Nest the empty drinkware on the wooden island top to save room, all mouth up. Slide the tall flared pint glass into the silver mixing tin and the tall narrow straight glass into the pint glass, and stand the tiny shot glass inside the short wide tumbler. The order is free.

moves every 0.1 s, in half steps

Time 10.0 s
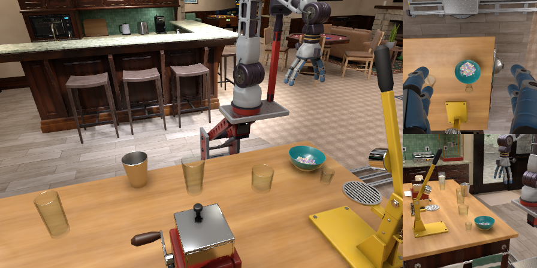C529 R605577507500600501596500528126t518426647i518574647m482574647r482426647e557483583

hold
B500497500
B500490500
B500480500
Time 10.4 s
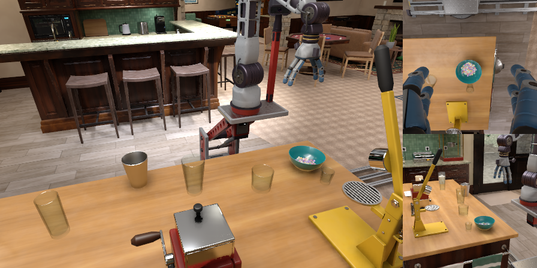C529 R603577507500600501596500528126t518426647i518574647m482574647r482426647e555483582

B500469500
B500458500
B500449500
B500442499
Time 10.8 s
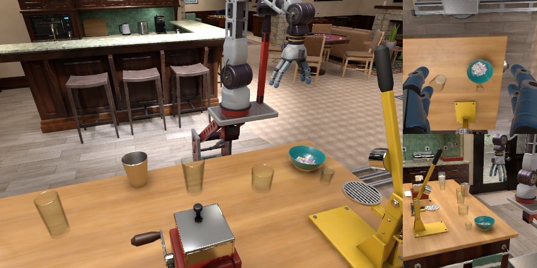C529 R585578502500600501596500528126t518426647i518574647m482574647r482426647e540483578

B500437499
B500433500
B500430500
B500428500
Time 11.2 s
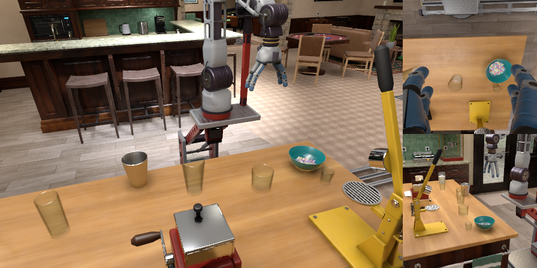C529 R562578495500600501596500528126t518426647i518574647m482574647r482426647e514483570

B500428499
B500430499
B500433500
B500438500
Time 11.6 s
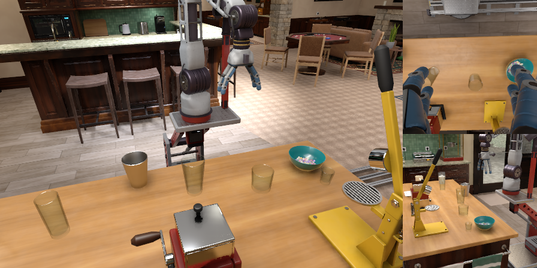C529 R531577485500600501596500528126t518426647i518574647m482574647r482426647e486483562

B500445500
B500453499
B500462500
B500472500
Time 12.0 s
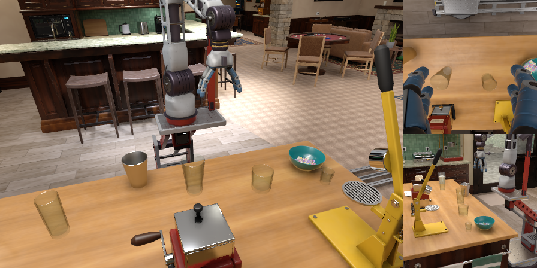C529 R513577480500600501596500528126t518426647i518574647m482574647r482426647e467483556

B500482500
hold
hold
hold
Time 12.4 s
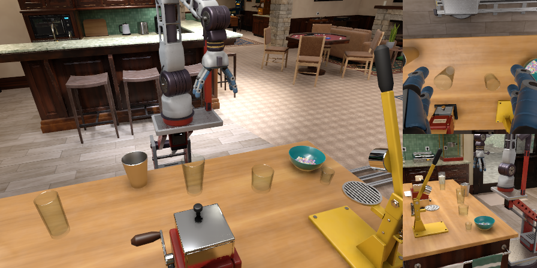C529 R510578479500600501596500528126t518426647i518574647m482574647r482426647e462483555

hold
hold
R491516484t500502500i500499500m500499500r500501500
R480534464t500505500i500495500m500495500r500505500
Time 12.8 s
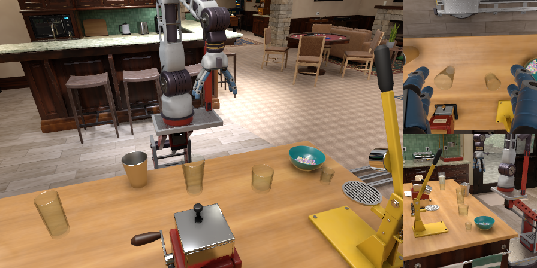C529 R509580477500600501596500528126t518427647i518573647m482573647r482427647e463483554

R468554442t500508500i500492500m500492500r500508500
R460564431t500510500i500490500m500490500r500510500
R456574423t500510500i500490500m500490500r500510500
R455576422t500505501i500497501m500497501r500503501
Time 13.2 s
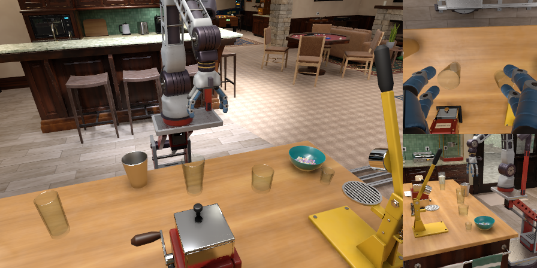C529 R502591465500600501596499527108t518438647i518562647m482562647r482438647e469484542

R455576422t500511502i500479502m500479502r500521502
R455578422t500495499i500499499m500499499r500501499
R457578428t500497499i500500499m500500499r500500499
R461576432496500501500t500498498i500507498m500507498r500493498
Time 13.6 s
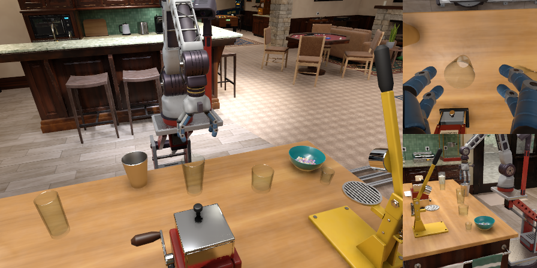C529 R492609448500600502596499527102t518438647i518557647m482557647r482444647e473488523

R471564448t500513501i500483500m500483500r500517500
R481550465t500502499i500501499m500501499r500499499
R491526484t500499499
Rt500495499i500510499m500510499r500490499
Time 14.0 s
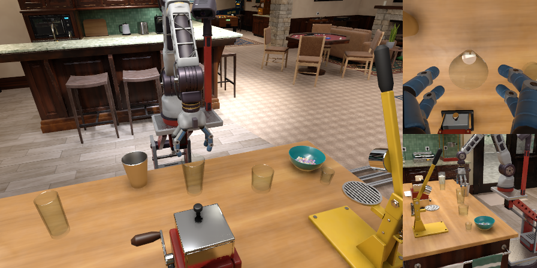C529 R488618442500600500596500527094t518444647i518553647m482553647r482447647e474491511

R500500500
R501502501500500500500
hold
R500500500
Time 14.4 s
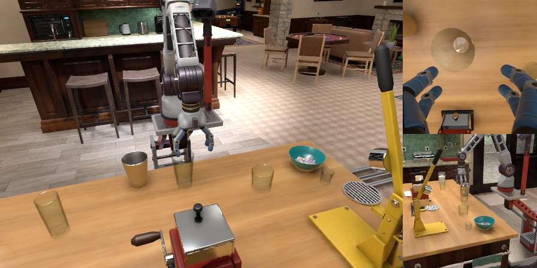C529 R488618442500600500596500527100t518442646i518558647m482558647r482442647e474491511

hold
hold
R493502507
R480508516
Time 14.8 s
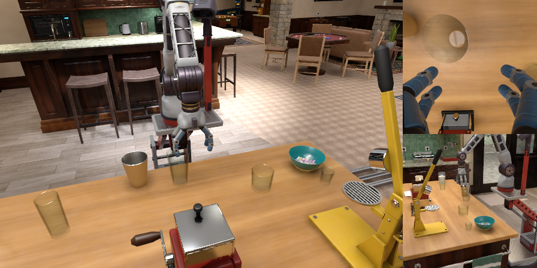C529 R487618443500600500596500528100t518442646i518558647m482558647r482442647e473491512

R464512528
R453516535
R455516537
R466520529
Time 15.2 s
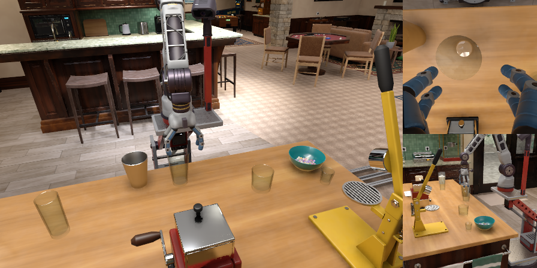C529 R479621450500600500596500527100t518442646i518558647m482558647r482442647e470490515

R480514516
R491508505
hold
R500500500
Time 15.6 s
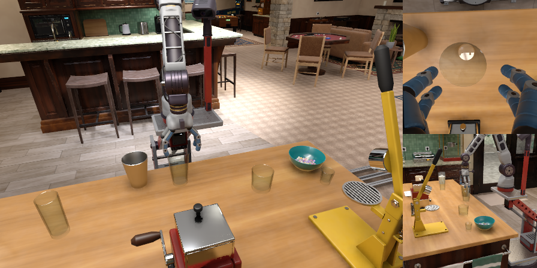C529 R477623451500600500596500527100t518442646i518558647m482558647r482442647e469490515

hold
R494494505
R484486515
R480490519
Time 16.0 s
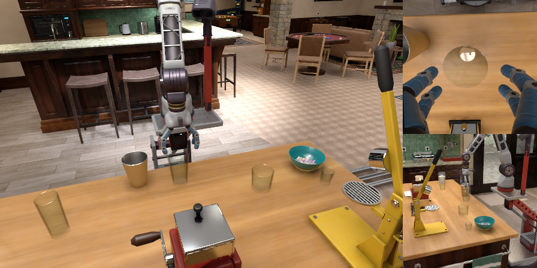C529 R475621453500600500596500527100t518442646i518558647m482558647r482442647e469489517

R481506515
R490516507
hold
hold
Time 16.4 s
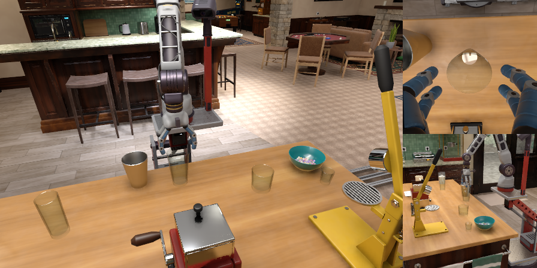C529 R473623454500600500596500527100t518442646i518558647m482558647r482442647e468489517

hold
R499514501t500506500i500498500m500498500r500502500
R499528501t500509500i500495500m500495500r500505500
R499532499t500507500
R500526500t500502500i500495500m500495500r500505500
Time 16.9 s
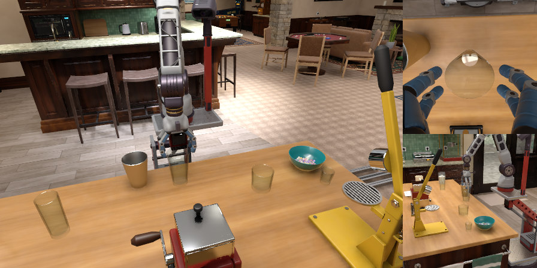C529 R473627454500600500596500527089t518449646i518554647m482554647r482446647e468490514

R500522500i500495500m500495500r500505500
R500520500i500495500m500495500r500505500
Rt500501500i500495500m500495500r500505500
Rt500503500i500495500m500495500r500505500
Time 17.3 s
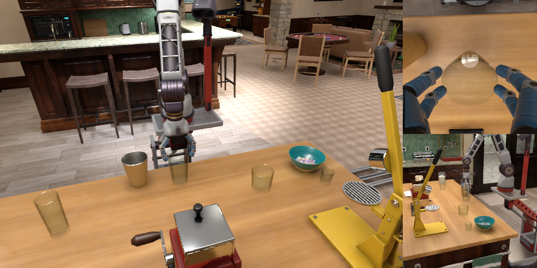C529 R473631454500600500596500527084t518449646i518549647m482549647r482451647e468491510

Rt500504500i500495500m500495500r500505500
Rt500504500i500495500m500495500r500505500
Rt500504500i500495500m500495500r500505500
Rt500503500i500495500m500495500r500501500
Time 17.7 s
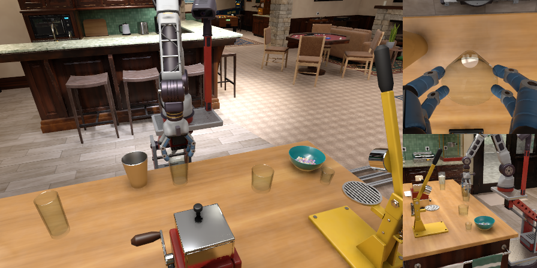C529 R473631454500600500596500527075t518454646i518544647m482544647r482456647e468491510

Rt500503500i500500501m500500501
Rt500504500i500501500m500501500
Rt500503500i500495500m500495500r500506500
Rt500508500i500484498m500484498r500514499
Rt500513498i500476496m500476496r500522497
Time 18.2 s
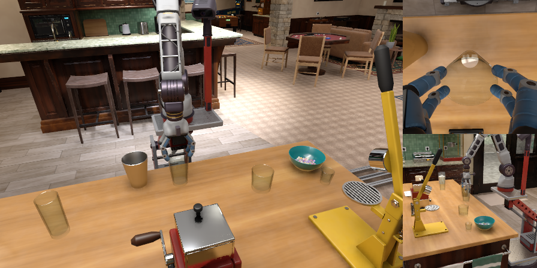C529 R473631454500600500596500527070t518456647i518542647m482542647r482457647e468491510

Rt500515498i500477496m500477496r500522497
R500498500i500479497m500479497
R499486501r500522497
R496470501
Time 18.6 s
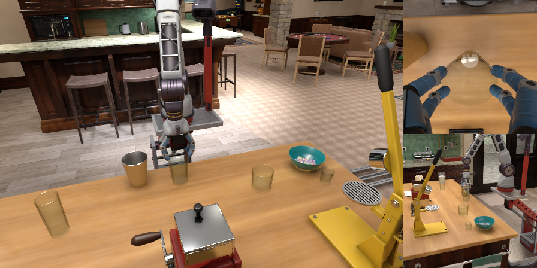C529 R473630455500600500596500527069t519457646i518541646m482541646r482457646e468491511

R489444500
R480424499
R470408500
R463400502
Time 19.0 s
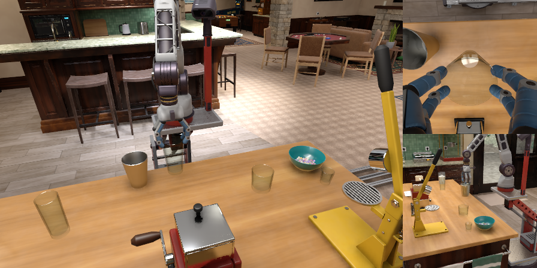C529 R468614454500600500596500527069t519457646i518541646m482541646r482457646e466487523

R457396501
R455396501
R448402500
R439410499
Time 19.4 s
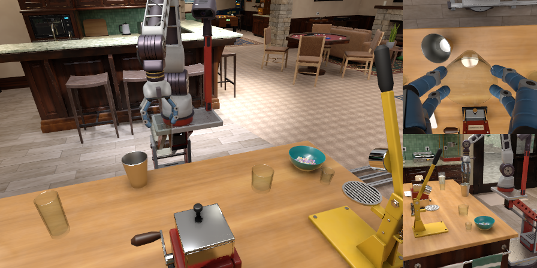C529 R458593455501600500596500528069t519457646i518541646m482541646r482457646e464484537

R424440500
R409474500
R404510499501500501500
R409528500
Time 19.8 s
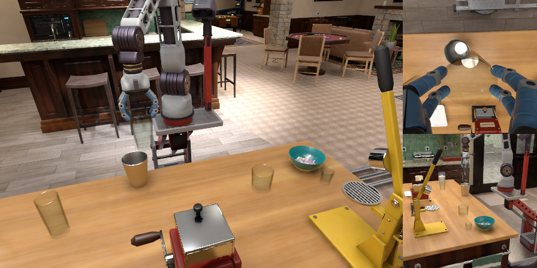C529 R440590455501600500596499528069t519457646i518541646m482541646r482457646e462484538

R426532500
R448524500
R475512499
R492504500
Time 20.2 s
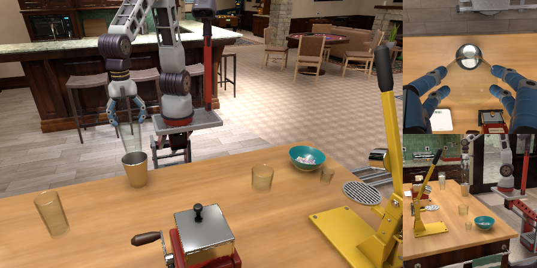C529 R431594455501600500596499528069t519457646i518541646m482541646r482457646e459485533

hold
hold
R503518500
R503542500500500503500
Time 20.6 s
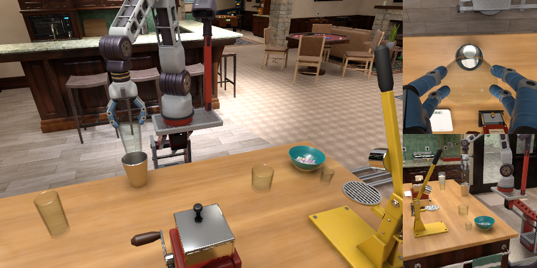C529 R431597455500600500596500528069t519457646i518541646m482541646r482457646e458485532

R500566500
R500576500
R500582500
R500582500
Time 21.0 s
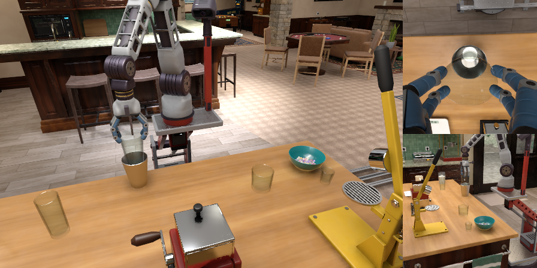C529 R431613455499600500596501528069t519457646i518541646m482541646r482457646e456487524

R500580500
R500572500
R500556500
R500538500
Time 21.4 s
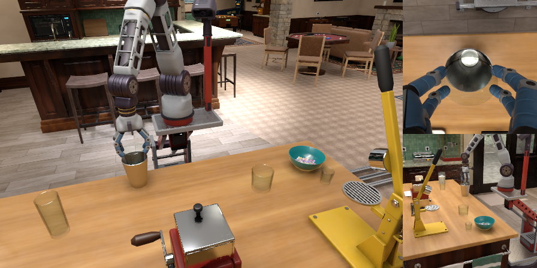C529 R431627455499600500596501528069t519457646i518541646m482541646r482457646e452491513

R500526500
R500518500
R500510500
hold
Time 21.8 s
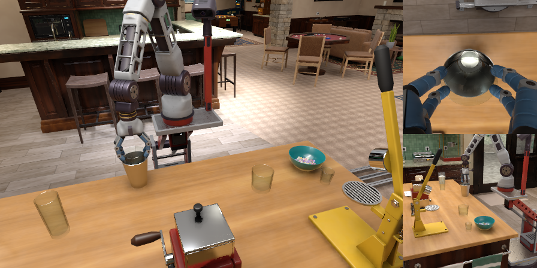C529 R431630455499600500596501527069t519457646i518541646m482541646r482457646e451493510

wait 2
Rt500507499i500489499m500489499r500511499
Rt500501500i500500501m500500501r500500501
Rt500499500i500501500m500501500r500499500
hold
R500500500t500499500i500501500m500501500r500500499
Rt500499500i500501500m500501500r500499500
Rt500495500i500505500m500505500r500496500
Rt500492500i500509500m500509500r500491500
Rt500491500i500511500m500511500r500489500
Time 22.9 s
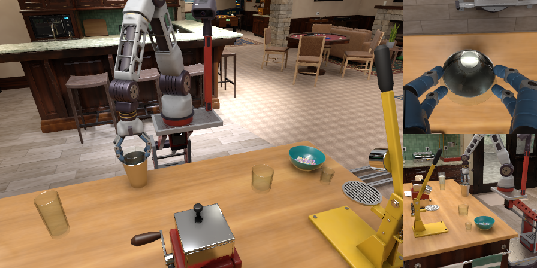C529 R431630455499600500596501528081t519450646i518547647m482547647r482451647e451492510

Rt500495500r500493500
Rr500498500
hold
R499494499
